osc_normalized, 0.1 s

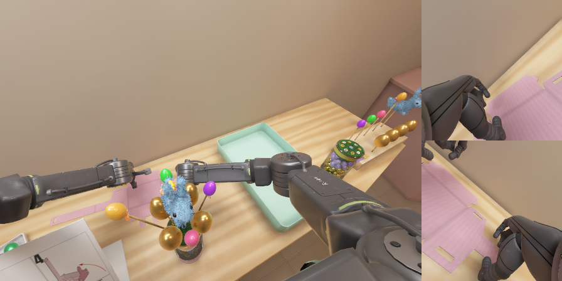R 559 -72 6, 0 0 -100, 100 -2 0, 25, tips 13 14 91, 14 65 92, 6 37 63, -9 33 55, -18 33 50. L 611 104 40, 0 0 -100, -100 -7 0, 25, tips 13 -13 91, 13 -65 91, 6 -37 62, -8 -34 56, -18 -33 50. Base. Head -21 46. Camera 130 -29 669, 65 -25 -72, -36 -93 0

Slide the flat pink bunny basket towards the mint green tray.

[0.001, -0.004, -0.018, 0.000, 0.000, 0.000, 0.38, 0.000, 0.000, 0.000, 0.000, 0.000, 0.000, 0.000, 0.000, 0.000, 0.000, 0.000, 0.000, 0.000, 0.000, 0.000, 0.000, 0.000, 0.000, 0.000, 0.000, 0.000, 0.39, 0.000, 0.000, 0.000, 0.000, 0.000, 0.000, 0.000, 0.000, 0.000, 0.000, 0.000, 0.000, 0.000, 0.000, 0.000, 0.000, 0.000, 0.000, 0.000, 0.000]
